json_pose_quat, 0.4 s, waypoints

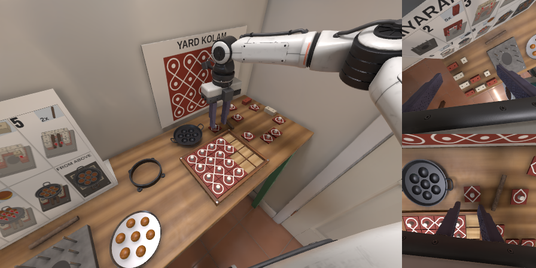R 568 -212 58, -1 0 -100, 21 -98 0, 40. L 276 430 238, 0 0 -100, 0 -100 0, 128. Base. Head -16 45. Camera 148 -22 451, 68 -19 -71, -27 -96 0
{"right": {"position": [0.568, -0.212, 0.058], "rotation": [0.001, -0.995, -0.104, 0.003], "gripper": 0.040}, "left": {"position": [0.276, 0.430, 0.238], "rotation": [0.001, -1.000, -0.001, -0.001], "gripper": 0.128}, "base": [0.000, 0.000, 0.000], "head": [-0.278, 0.786]}

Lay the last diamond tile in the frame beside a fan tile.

{"right": {"position": [0.594, -0.211, 0.030], "rotation": [0.000, -0.998, -0.056, 0.000]}}
